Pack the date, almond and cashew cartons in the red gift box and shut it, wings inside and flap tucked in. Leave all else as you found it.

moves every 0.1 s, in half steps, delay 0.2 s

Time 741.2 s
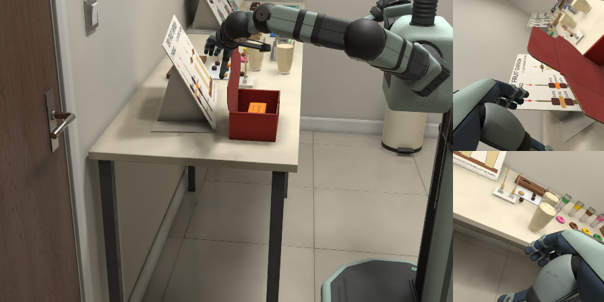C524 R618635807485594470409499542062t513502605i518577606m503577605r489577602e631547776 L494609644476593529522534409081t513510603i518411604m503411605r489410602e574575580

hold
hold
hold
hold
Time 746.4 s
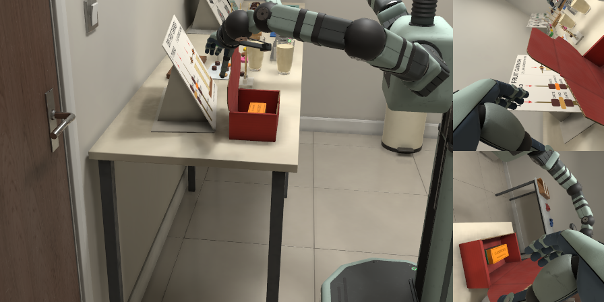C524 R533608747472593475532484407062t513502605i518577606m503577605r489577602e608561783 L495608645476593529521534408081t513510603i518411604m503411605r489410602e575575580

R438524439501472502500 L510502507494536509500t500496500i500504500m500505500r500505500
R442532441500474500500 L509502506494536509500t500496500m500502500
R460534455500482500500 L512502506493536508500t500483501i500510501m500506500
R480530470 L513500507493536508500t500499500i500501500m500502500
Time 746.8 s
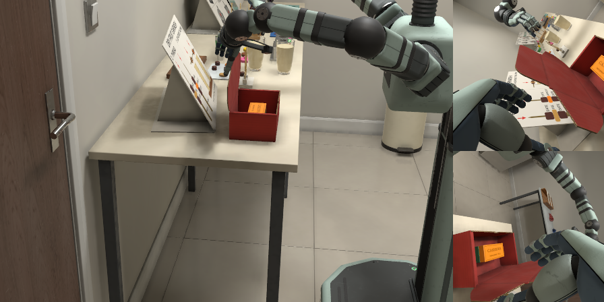C524 R523609737475593472543485411063t513501605i518578606m503577605r489578602e591568776 L499609647476592531505533406069t513501604i518420605m503419605r490419602e574574581

R495516486 L513500507494536509500
L513500507494536509500t500507499
L510502507494536509500
L509504508495536506500
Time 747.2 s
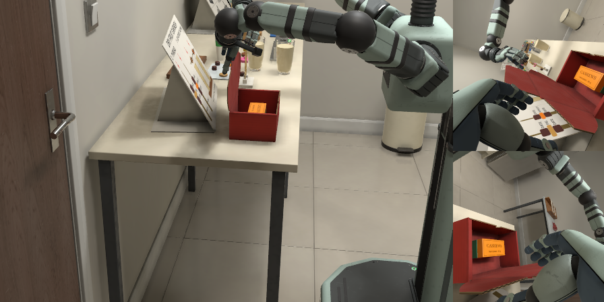C524 R515617729479593470553485416063t513501605i518578606m503577605r489578602e582574770 L501609648480592533474527407060t513496605i518424606m503423605r490421602e571572587

L509504508495536506500
L509504508494536509500
L510504510494536509500
L511508512494534509500
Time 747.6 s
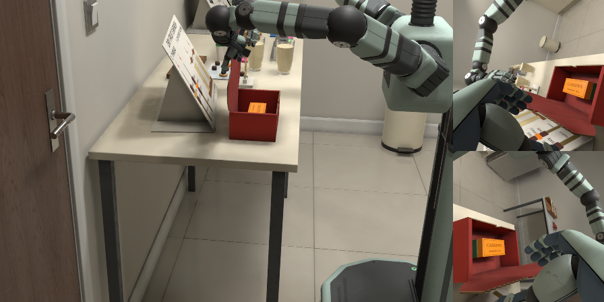C524 R515617729478593470553485416063t513501605i518578606m503577605r489578602e582574770 L503610650483592534449522417064t513499604i518423606m503423605r490421602e566571595

L509518518496522505500
L510526523
L508520517500502500500
hold
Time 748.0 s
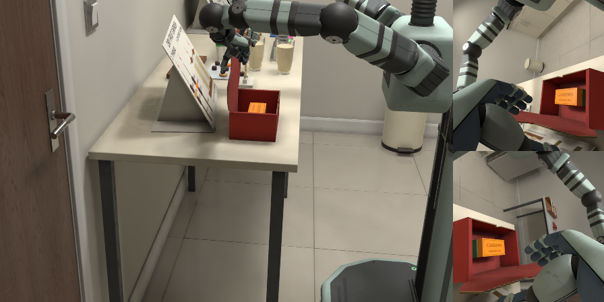C524 R515617729478593470552485416063t513501605i518578606m503577605r489578602e582573770 L505612653486593535430515430064t513499604i518423606m503423605r490421602e563571601

hold
hold
R499514496 L499514506
R494530489 L495530514
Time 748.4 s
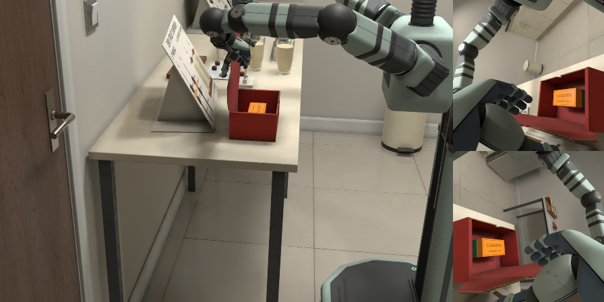C524 R515617729478593470552485416063t513501605i518578606m503577605r489578602e582573770 L505615655486593535430515431064t513499604i518423606m503423605r490421602e563572602

R492542486501500502500 L495542519
R493542485 L496544518
R495540484 L499542516
R497534487499502498500t500501500i500499500m501499500r500499500 L500534513501498502500t500499500i500501500m500501500r500502500
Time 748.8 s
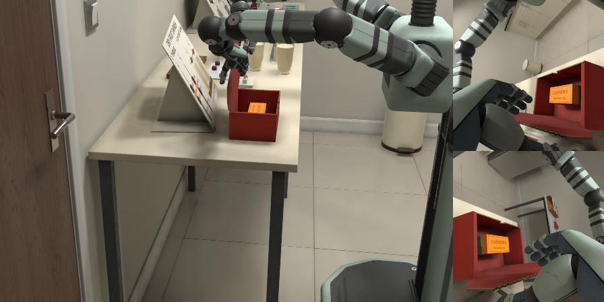C524 R513623727478593470552486416063t513501605i518578606m503577605r489578602e581575769 L504622658486593535430515431064t513499604i518423606m503423605r490421602e561574603

R504518492494514495500t500502500 L505518506505486496500
R509502498487526493500t500508500i500497500m500498499r500496500 L510502500510472490500t500497500m500502500
R513494500487528493500t500502500i500498500m500497500 L514494495512470489500t500497500i500503500m500503500r500503500
R514494499488524491500t500501500i500500499m500499500 L514494495509476488500t500494500i500502500m500501500
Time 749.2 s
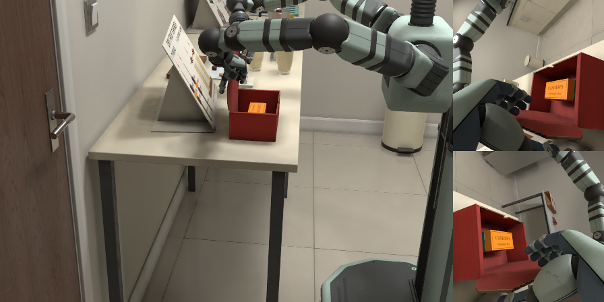C524 R512629724478592469546482413062t513502605i518577606m504576605r489577602e579577769 L503628660486592536435519426063t513498604i518423606m503424605r490423602e560577602

R512496499491522492500t500506500i500497500m500498500r500496500 L510496497507480490500t500488500i500506500m500503500r500506500
R510498500491522492500t501514500i500493501m500496500 L510498500507478490500t501481499i500509500m500505500r500504500
R514496499490524487500t501517499i500491501m500495500 L514496502506474488500t501482498i500510499m500507499r500506500
R518496497491528484500 L518494501505472484500t501484498i500510499m500508499r500506500e513520465
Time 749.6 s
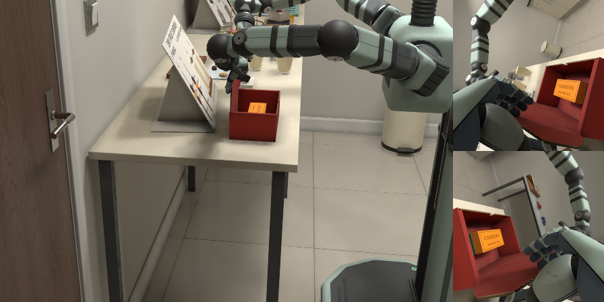C524 R514629724478591465529472408054t512507605i518574605m503574605r489573602e584576775 L506627660487591539451528417051t512491604i518428606m504426605r490426602e563579594

R518496491492526486500t501515497i500491498m500492499r500495500e521500524 L520494503505474484500i500507499m500508499r500510500e511522469
R516496488493524488500t502513497i500491498m500492499r500497500 L518496507505476486500t501493499r499508500
R515496486493522488500t501507499i500496499m500495500 L516496511503478488500t501498499i500501500m500502500r499507500
R512496486494520489500t501505499i500497500m500495500 L514498512503480488500t501503501i500498501m500500501
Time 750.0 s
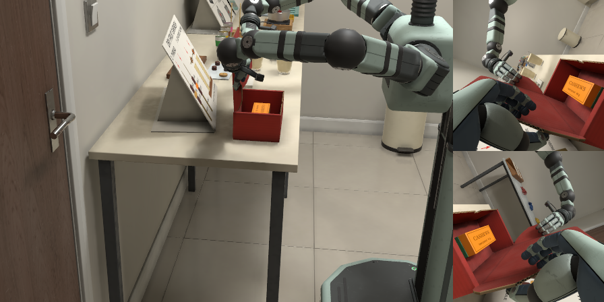C524 R517628723480591464508465407032t512520604i518563605m503567605r490572602e590575779 L509627660489591540471535411029t512478604i518439605m504436604r490431602e566582586

R509498483497516492500t501501500i500500501m500498500r500498500 L513498513503484490500t501506501i500497501r500502500
R508498481498512494500t501495501i500501501m500500501 L511500514502490493500t501503501i500500501
R507498482498508494500t501499500i500501500m500501500r500496500 L511500514501494494500t502498500i500501500r500501500
R505498484498504494500t501507499i500497499m500499500r500493500 L509500516501494494500t503489498i500505499m500502499r500502500
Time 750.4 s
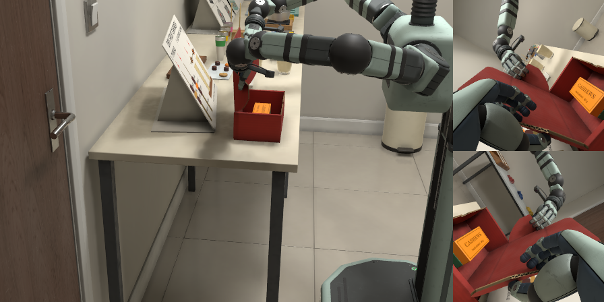C524 R519628721482591463494462408026t512521603i518560605m503561605r490569602e593574782 L511626662491591540485539409034t511483604i518438605m504436605r489436602e568584582

R503500485t502516497i500493498m500496499r500491500 L507500515499496496500t503482496i500508498m500504499
R505502484500500497500t502518496i500492498m500496499r499491500 L507502515500500497500t502480496i500508498m500504499r500503499
R505500484500500497500t502516496i500494499m500496499 L509500516500502497500i500506499m500504500r500503499
R505498481499500498500t502512497i500495500m500497500r500495500 L509500516t501487497i500505500m500504500
